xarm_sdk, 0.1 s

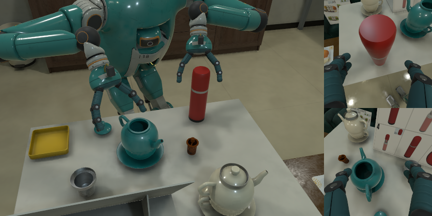R 510 -362 932, 70 -1 -71, 1 -100 3, 122, tips 0 -70 146, 12 69 147, -12 68 147. L 468 -26 907, 53 -36 -77, -64 -77 -8, 124, tips 0 71 146, 12 -70 146, -12 -70 146. Base. Camera 1055 -623 1450, -62 46 -64, 59 81 0
right.set_servo_cartesian([510.5, -362.5, 931.9, 177.9, -44.5, 1.8])
right.set_gripper_position(820)
right.move_thumb(0.0, -70.2, 146.0)
right.move_index(11.5, 68.7, 147.1)
right.move_middle(-11.5, 68.4, 146.8)
left.set_servo_cartesian([468.4, -26.1, 906.8, -174.4, -39.5, -43.4])
left.set_gripper_position(836)
left.move_thumb(0.0, 71.2, 145.5)
left.move_index(11.5, -69.8, 146.4)
left.move_middle(-11.5, -70.0, 146.4)
base.move(0.0, 0.0, 0.0)

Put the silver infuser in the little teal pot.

right.set_servo_cartesian([511.9, -391.5, 935.9, 176.4, -44.3, -1.1])
right.set_gripper_position(694)
right.move_thumb(0.0, -60.2, 146.0)
right.move_index(11.5, 57.7, 147.1)
right.move_middle(-11.5, 56.4, 146.8)
left.set_servo_cartesian([468.2, -26.4, 907.1, -174.4, -39.5, -43.4])
left.move_thumb(0.0, 71.1, 145.6)
left.move_index(11.5, -70.6, 146.4)
base.move(0.1, 0.0, 0.0)
